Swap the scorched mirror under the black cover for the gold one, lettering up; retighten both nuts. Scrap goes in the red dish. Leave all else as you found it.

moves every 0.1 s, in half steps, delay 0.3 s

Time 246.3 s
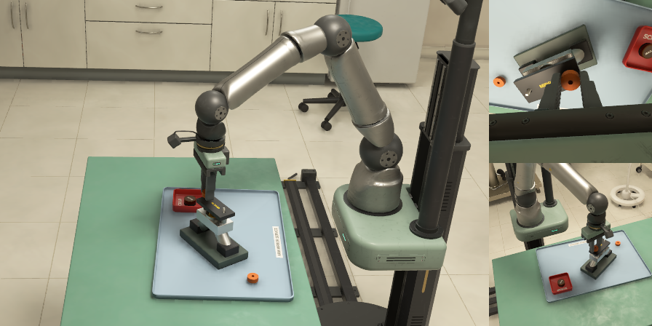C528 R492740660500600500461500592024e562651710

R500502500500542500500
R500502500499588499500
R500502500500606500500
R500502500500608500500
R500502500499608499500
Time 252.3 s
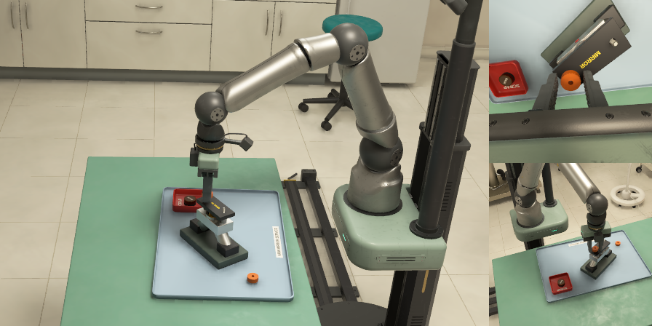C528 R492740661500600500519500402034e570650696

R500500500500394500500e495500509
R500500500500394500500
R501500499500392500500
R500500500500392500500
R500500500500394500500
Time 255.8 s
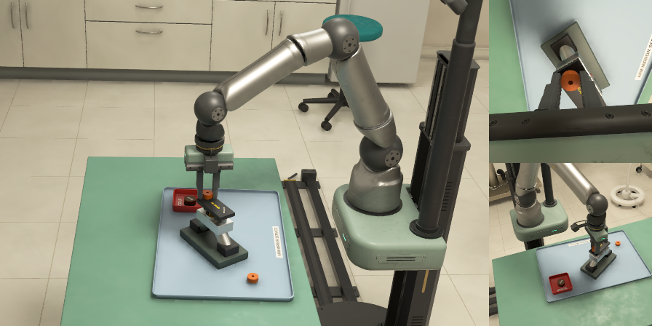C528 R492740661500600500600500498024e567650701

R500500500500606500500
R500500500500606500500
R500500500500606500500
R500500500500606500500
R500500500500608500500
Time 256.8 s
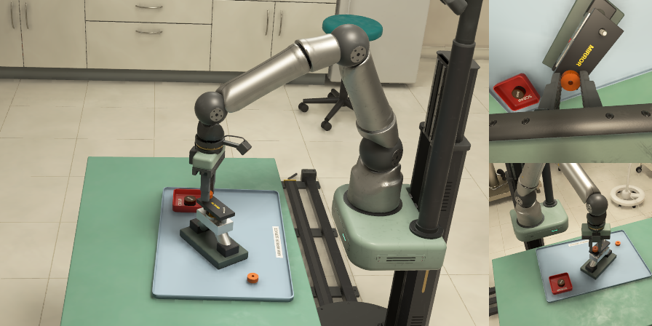C528 R492740660500600500454500411024e572651691

R500500500500606500500
R500500500500608500500
R500500500500608500500
R500500500500606500500
R500500500500606500500e510512468
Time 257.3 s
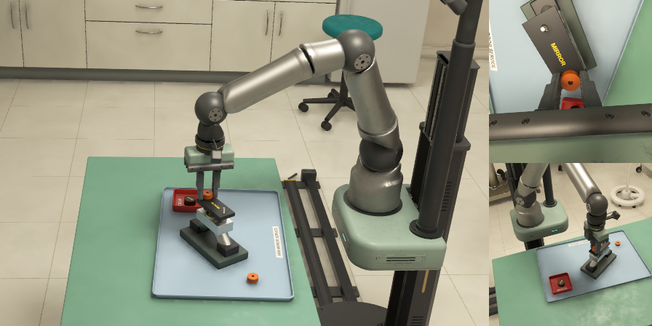C528 R492741660500600500400500492024e574652686

R500500500500606500500
R500500500500606500500
R500500500500600500500e510516466
R500500500500562500500
hold
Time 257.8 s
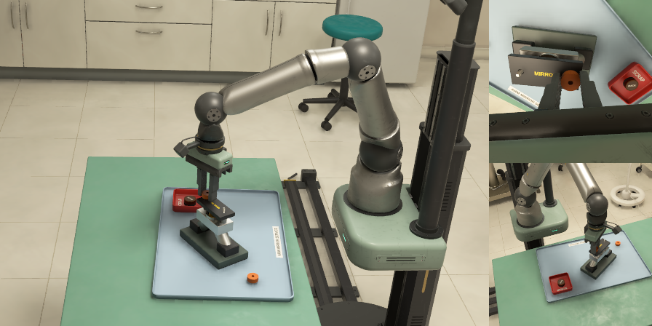C528 R492741660500600500440500580024e577655678

R500500500500502500500
hold
R500500500500500500510
R500500500500500500509
hold
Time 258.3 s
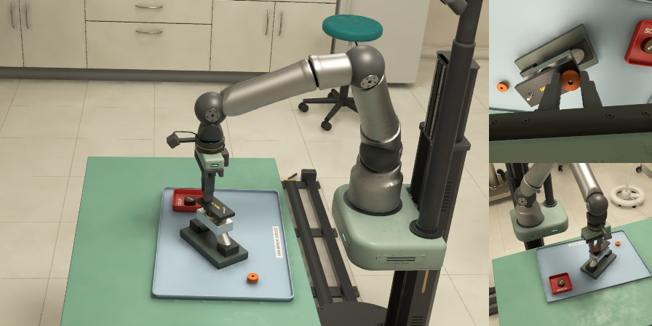C528 R492741661500600500474500597024e578657675

hold
R500500500500492500500
R500500500500454500500
R500500500500414500500
R499500501500398500500
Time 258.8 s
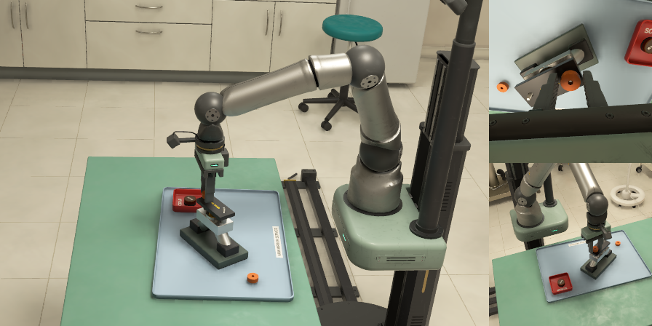C528 R492741660500600500472500596033e578657675

R500500500500394500500
R500500500500394500500
R500500500500394500500e492492520
R500500500500394500500
R500500500500392500500
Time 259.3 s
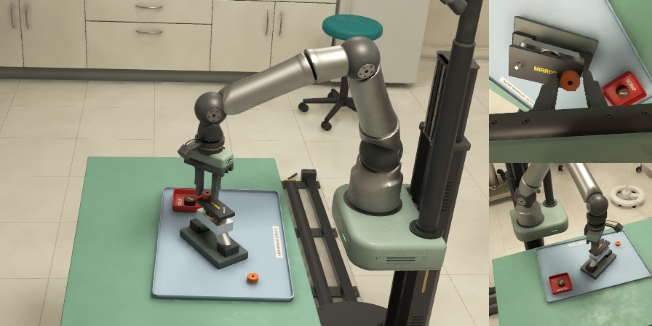C528 R492741661500600500407500536033e575653683

R500500500500394500500
R500500500500394500500
R500500500501394499500
R500500500501394499500
R500500500500394500500
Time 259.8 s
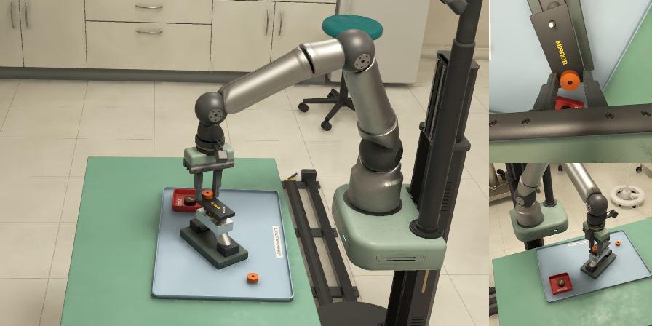C528 R492741660499600500420499440033e573652689

R501500501500394500500
R500500500500394500500
R500500500500394500500
R500500500500394500500e493500510
R500500500500394500500
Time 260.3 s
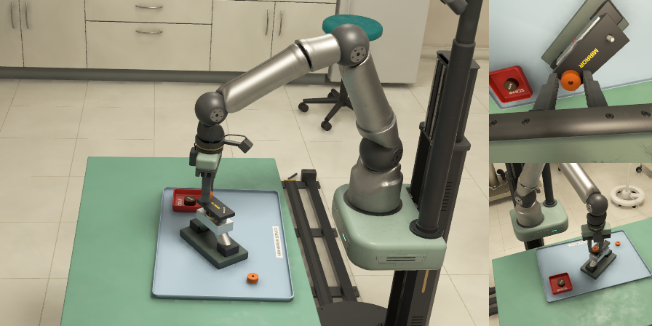C528 R492741660500600500508500400033e570651694

R500500500500392500500
R499498501500392500500
R500500500500394500500
R500500500500394500500
R500500500500394500500
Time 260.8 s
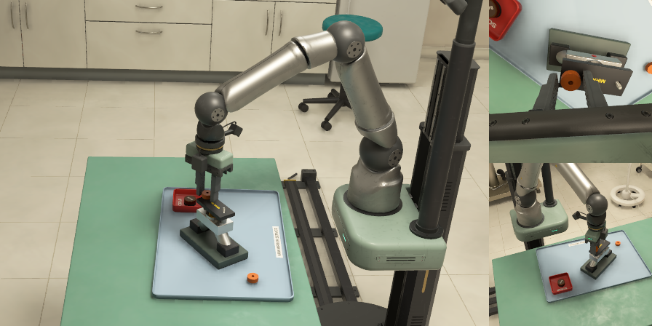C528 R492741661500600500589500455033e568650699

R500500500500394500500
R500500500500394500500
R500500500500394500500
R501500499500394500500
R500500500500394500500
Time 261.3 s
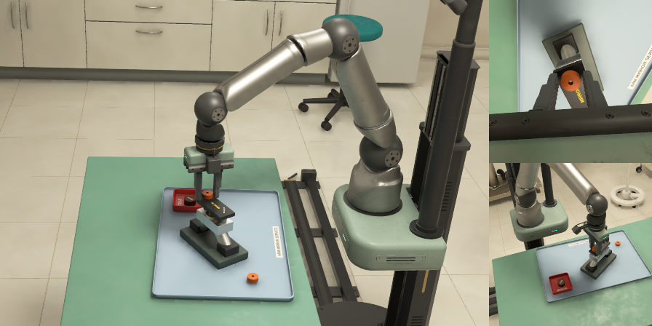C528 R492741661500600500586500552033e565650703

R500500500500394500500e495500509
R500500500500394500500
R501500499500394500500
R499500501500400500500
R500500500500438500500
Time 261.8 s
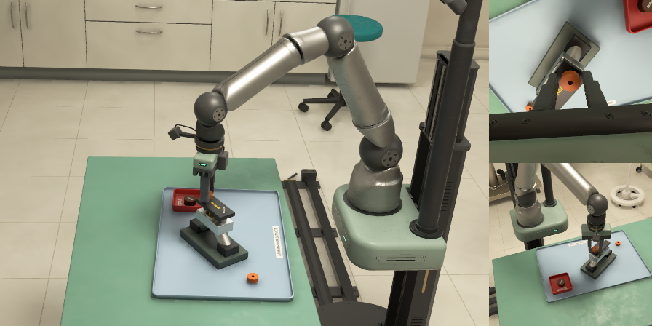C528 R492740660500600500502500600033e563650707

R500500500500478500500
hold
R500500500500500500466
hold
hold
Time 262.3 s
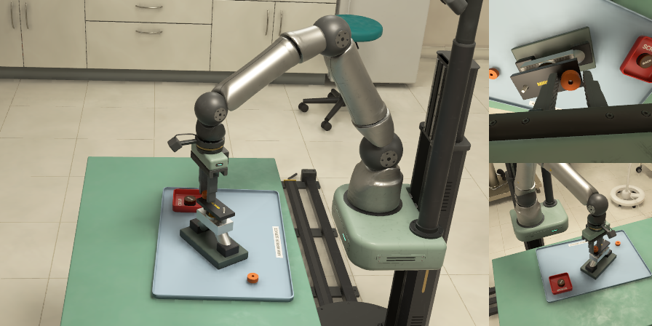C528 R492740660500600500455500589033e562651709

hold
R500500500500508500500
R500500500500546500500
R500502500500586500500
R500502500500604500500
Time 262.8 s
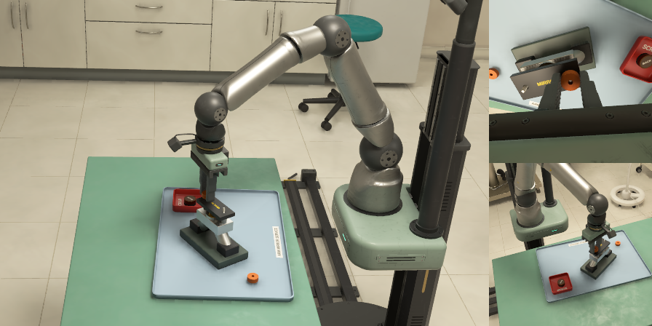C528 R492740660500600500457500590024e562651709

R500500500500606500500
R500500500500606500500
R500502500500606500500
R500502500500606500500
R500502500500606500500
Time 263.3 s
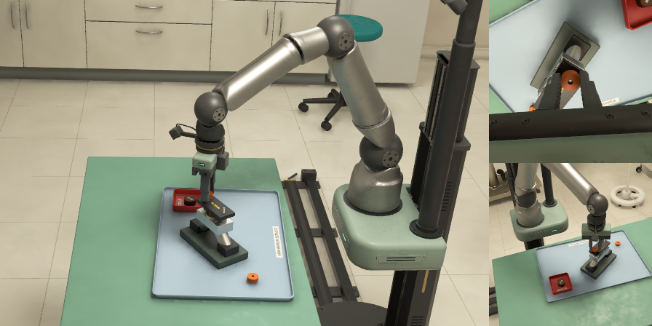C528 R492741661500600500546500589024e564650705

R500502500500608500500
R500500500500606500500e513500480
R500500500501606501500
R500502500501606501500
R500502500500608500500
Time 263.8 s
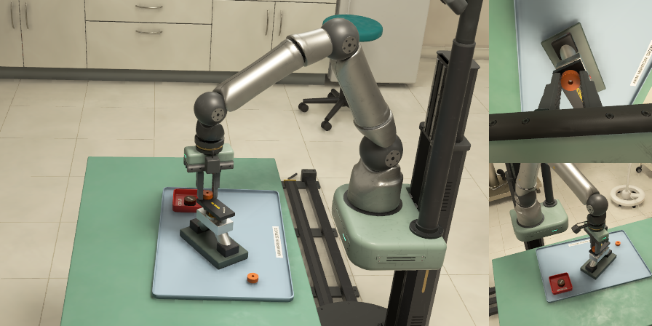C528 R492741661501600500600499508024e567650701

R500502500500606500500
R500500500500606500500
R500500500501606501500
R500500500501608501500
R500500500500606500500
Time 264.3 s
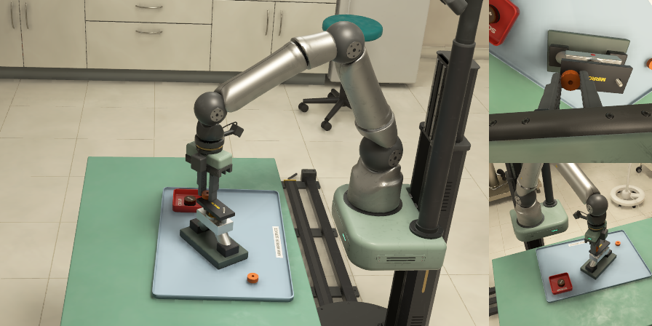C528 R492741661500600500560500420024e569651697

R500500500500606500500
R500500500500606500500e512504475
R500500500500608500500
R500500500500606500500
R500500500500606500500
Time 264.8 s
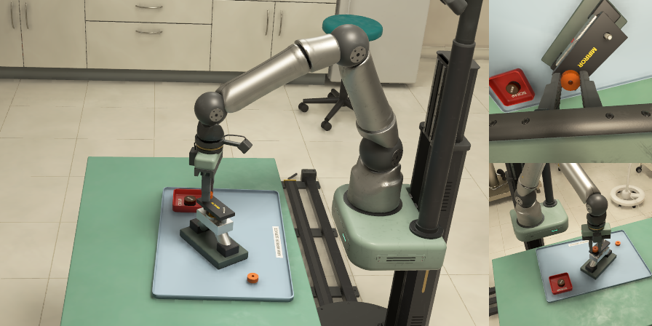C528 R492741660500600500463500407024e571651692

R500500500500608500500
R500500500500608500500
R500500500500606500500
R500500500500606500500
R500500500500606500500
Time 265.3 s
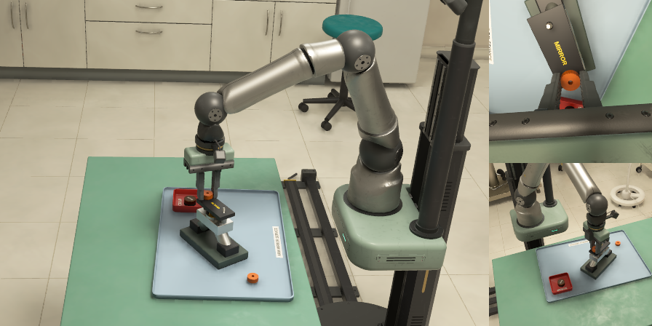C528 R492741660500600500402500482024e574652686

R500500500500606500500e511512467
R500500500500606500500
R500500500500606500500
R500502500500600500500e510518466
R500500500500562500500
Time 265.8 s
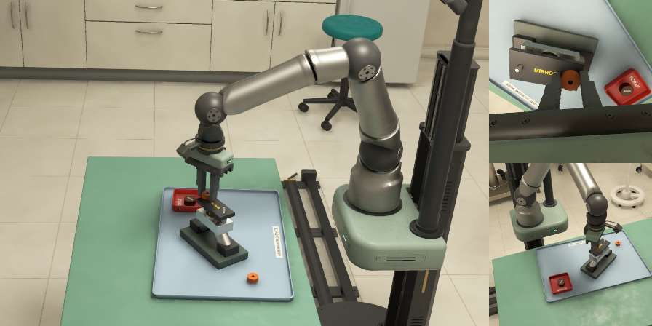C528 R492741661500600500433500574024e577655679

hold
hold
R500500500500500500500
R500500500500500500510
hold
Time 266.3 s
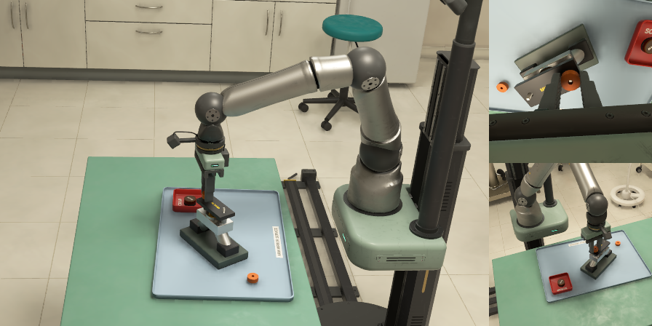C528 R492741661500600500474500597024e578657674

hold
hold
R500500500500492500500
R500500500500456500500
R500500500500416500500
R500500500500396500500
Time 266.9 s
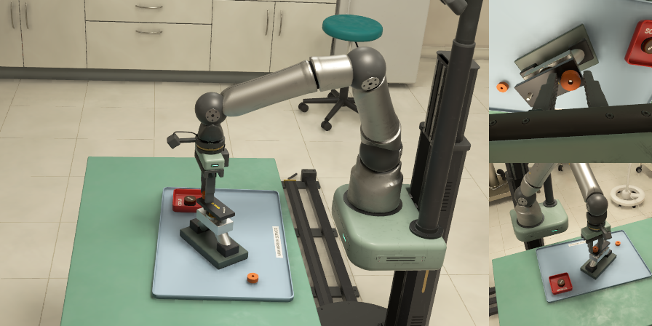C528 R492741660500600500473500596034e578657674

R500500500500394500500
R499500501500394500500
R500500500500394500500
R500500500500394500500e492494517
R500500500500394500500
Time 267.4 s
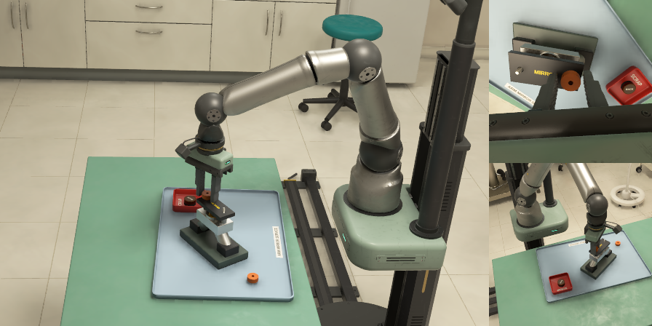C528 R492741660500600500411500546034e576654682

R500500500500394500500
R500498500500394500500
R500500500500394500500
R500500500500394500500
R500500500500394500500
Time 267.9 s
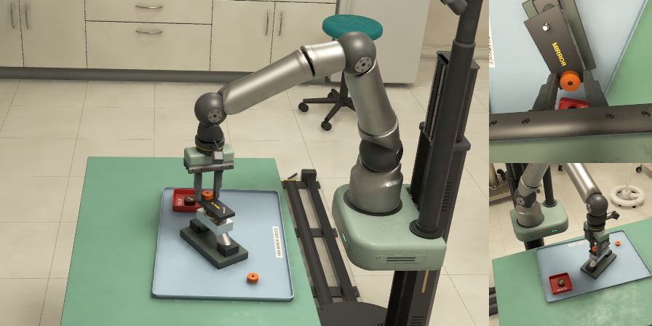C528 R492741661500600500414500449034e573652688

R500500500500394500500
R500500500500394500500
R500500500500392500500
R500500500500394500500
R500500500500394500500
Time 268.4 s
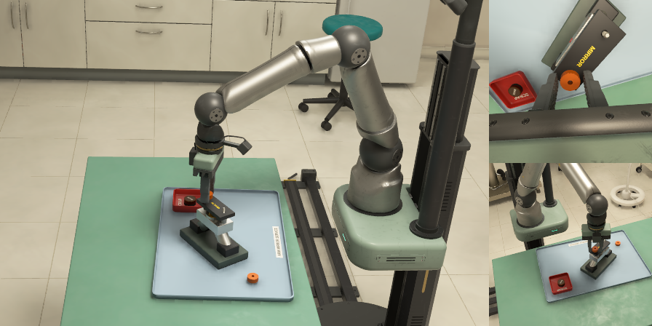C528 R492741661500600500498500400034e570651694

R500500500500394500500
R500500500500394500500e495498509
R500500500500394500500
R501500499500394500500
R499500501500394500500
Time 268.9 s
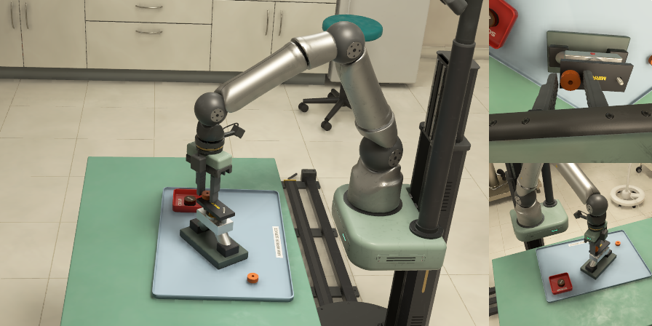C528 R492741661500600500584500446034e568650698

R500500500500392500500
R500500500500392500500
R500500500500394500500
R500500500499394501500
R500500500500394500500
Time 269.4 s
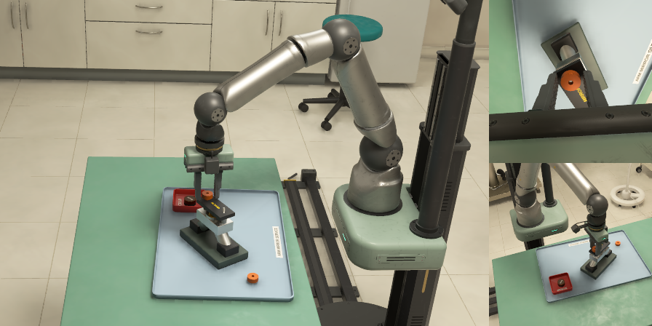C528 R492741660500600500590500543034e566650702

R500500500500394500500
R500500500500394500500
R500500500500394500500e495502512
R500500500500402500500
R500500500500440500500
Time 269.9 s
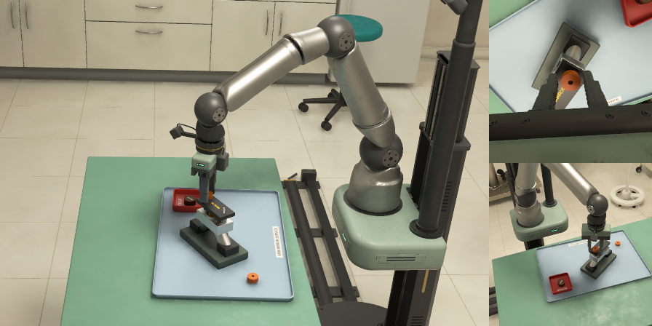C528 R492741660500600500511500599034e563650707

R500500500500478500500
hold
R500500500500500500465
R500500500
hold
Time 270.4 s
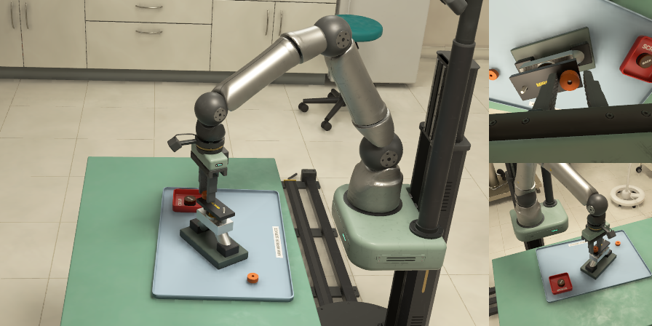C528 R492741660500600500455500589034e562651709

hold
R500500500500508500500
R500500500500546500500
R500500500500586500500
R500500500500604500500
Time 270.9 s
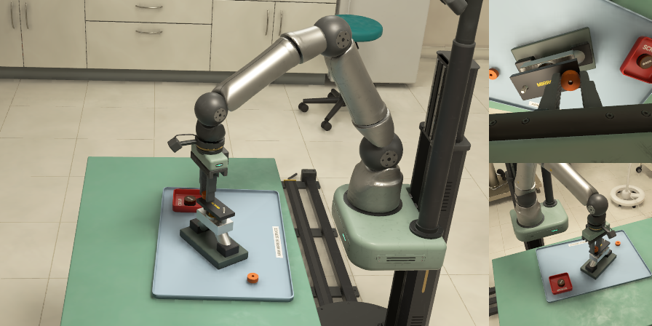C528 R492741660500600500456500590024e562651708

R500500500500606500500
R500500500500606500500
R500500500500606500500
R500500500500606500500
R500500500500606500500
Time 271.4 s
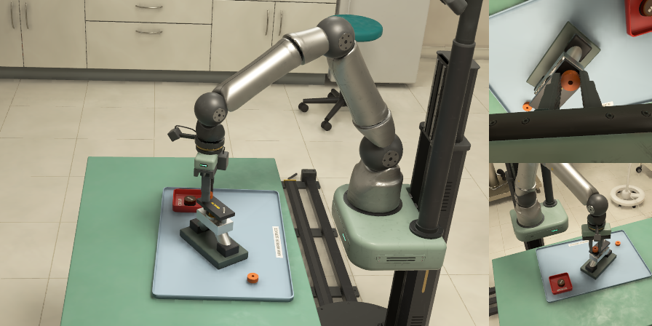C528 R492741661500600500537500593024e564650705

R500500500500606500500e513500480
R500500500500608500500
R500500500500608500500
R500500500500606500500
R500500500500606500500
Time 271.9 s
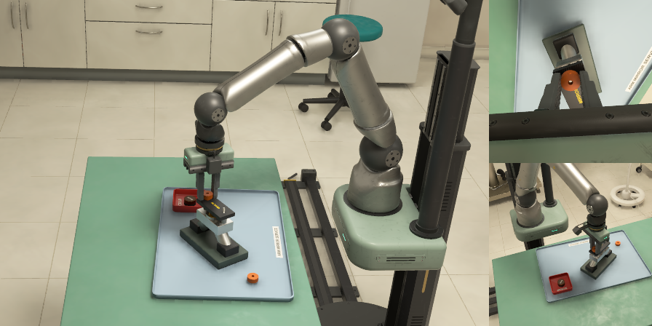C528 R492741661500600500598500518024e567650700

R500500500500606500500
R500500500500606500500
R500500500500608500500
R500500500500606500500
R500500500500606500500
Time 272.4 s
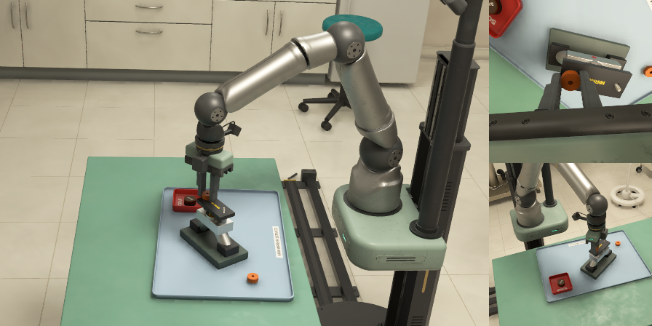C528 R492741661500600500567500426024e569651696

R500500500500606500500e510504474
R500500500500606500500
R500500500500606500500
R500500500500606500500
R500500500500606500500
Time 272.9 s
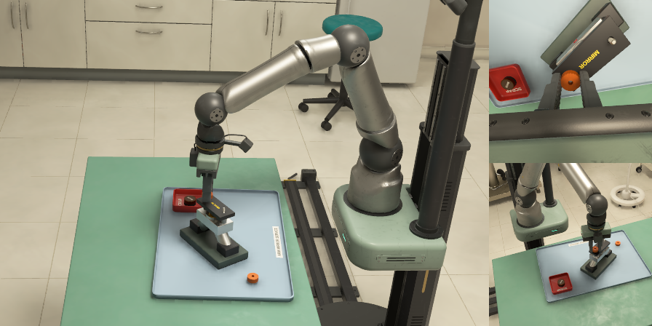C528 R492741660500600500473500404024e572651691

R500500500500608500500
R500500500500606500500
R500500500500606500500
R500500500500606500500
R500500500500606500500e510512468
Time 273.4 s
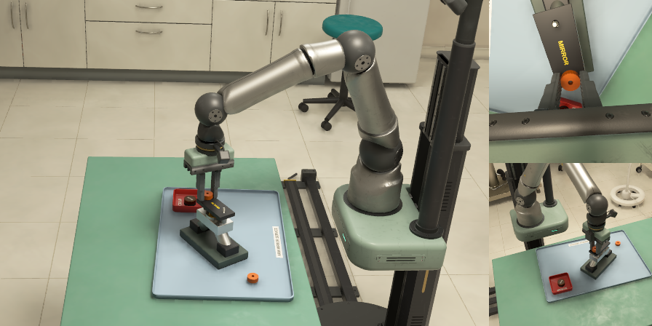C528 R492741660500600500404500472024e574653685

R500500500500606500500
R500500500500608500500
R500500500500608500500
R500500500500602500500e511520461
R500500500500564500500
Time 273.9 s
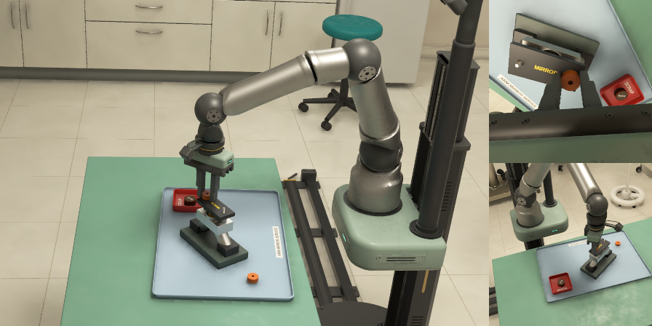C528 R492741660500600500425500566024e577656678

hold
hold
hold
R500500500500502500513
hold
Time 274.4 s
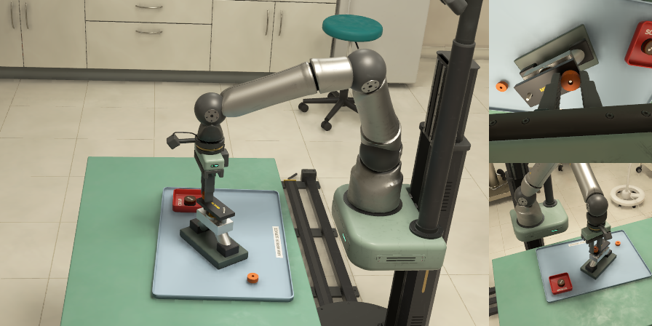C528 R492741660500600500473500596024e579658673

hold
hold
R500492500e504502493
R500476500e509504487
R503464497500494500500e511502494
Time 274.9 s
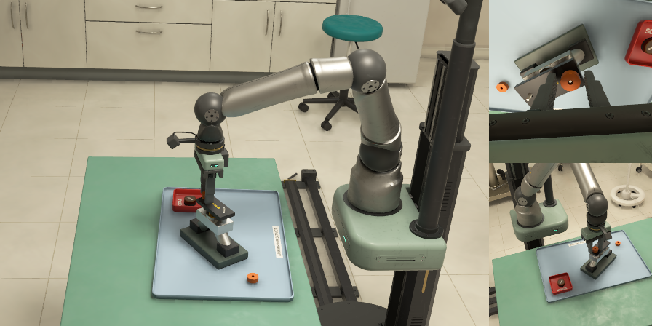C528 R492741660500600500474500597037e579658673

R505458494500482500500e510494507
R511468488500460500500
R516484480500434500500
R521498471500416500500
R526500466500404500500
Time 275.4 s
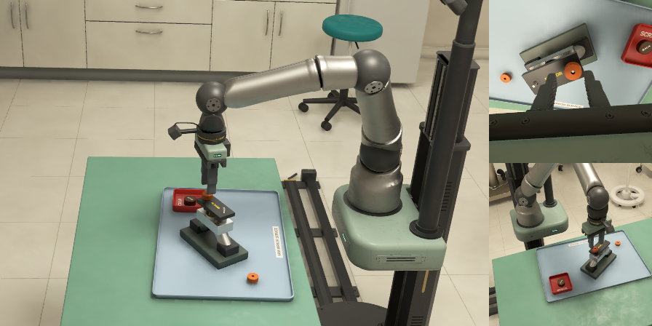C528 R493732659500600500459500591037e581657673

R526500466500400500503
R524500465500400500500
R525500464500400500500
R527500465500398500500
R526500466500398500500
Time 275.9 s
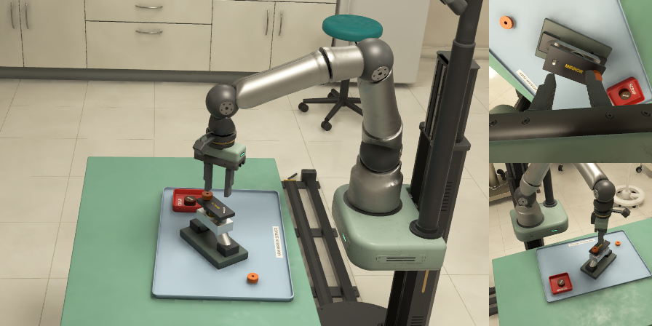C528 R500732650500600500403500526040e583653679

R526500466500398500500e503494508
R526500466500400500500e503496506
R527500465500400500500e500496506
R526502466500398500500
R527506465500398500500
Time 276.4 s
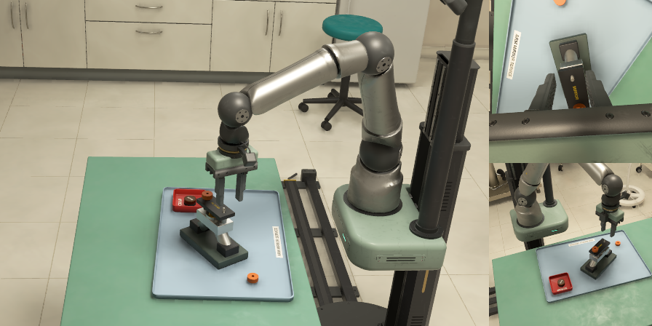C528 R507732640500600500424500435040e584651683

R526522466500398500503
R524546465501400499500
R524566465501400499500
R527578465500398500500
R527582468500402500500
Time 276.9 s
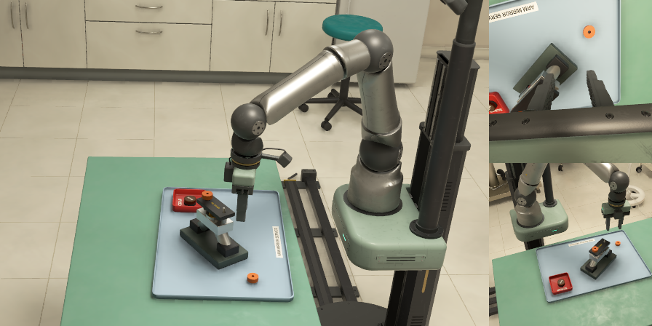C528 R514737631500600500511500401043e582651683

R524582468500406500500
R519568474499422499500e483520477
R513546482499446499500
R509524490500470500500
R503508497
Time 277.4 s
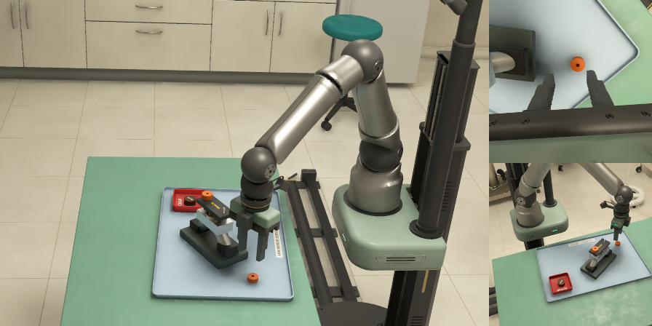C528 R520759622500600500584500445043e577656677

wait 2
R500500500
R500502500
R500508500
R500518500
R499532499
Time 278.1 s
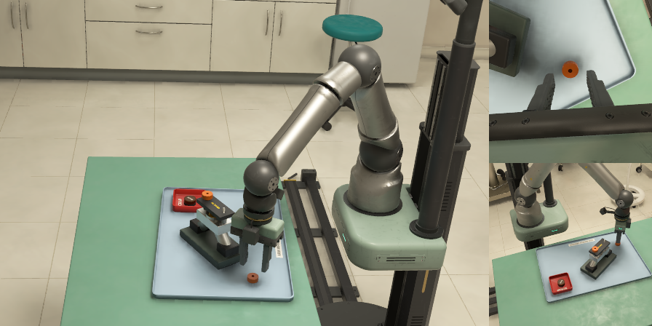C528 R522762621500600500590500457043e576657676

R499540499
R500536500
R501522501499500501460
R501512501500500500460
R500504500500500500465
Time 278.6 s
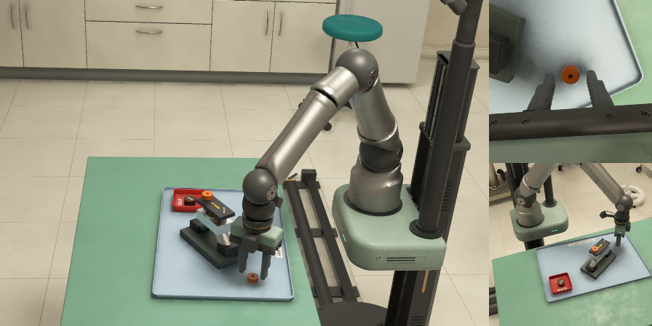C528 R521769621500600500590500457043e574660673

hold
R500498500
R500486500500498500500
R499468501500494500500
R491442510500478500500
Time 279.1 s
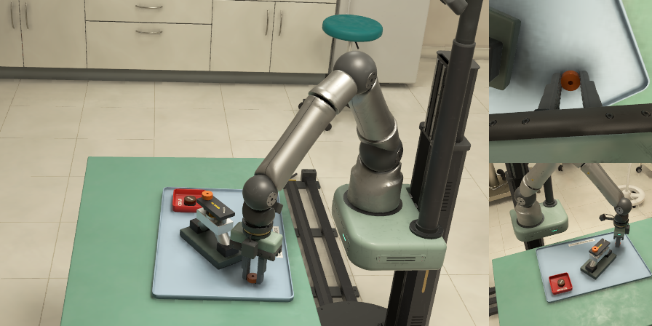C528 R521771621500600500590500457024e573660673

R482420522500458500500
R475410536500434500500
R469410542500416500500
R465412547501408499500
R465414550501404499500
